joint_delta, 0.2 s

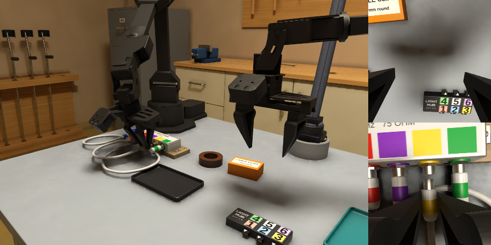R joints 27 6 123 8 63 26, 299 -321 31, -25 2 -97, 7 100 0, 13. L joints 64 34 61 -1 84 63, 290 6 109, 2 1 -100, 1 100 1, 66. Camera 787 218 315, -74 -61 -29, -64 77 0

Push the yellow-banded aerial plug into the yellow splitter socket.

R502500502501501499490
